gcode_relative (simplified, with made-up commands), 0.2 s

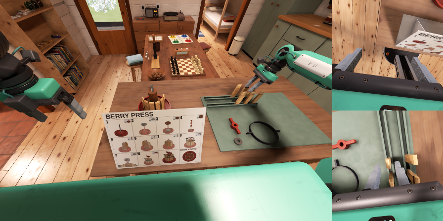R 615 -552 170, 0 34 -94, 100 -1 0, 32. L 349 297 337, 0 0 -100, 1 -100 0, 110. Base. Camera 129 -7 615, 61 -5 -79, -8 -100 0

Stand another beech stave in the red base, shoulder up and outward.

T1 G91 G1 X0.1 Y1.4 Z-0.3
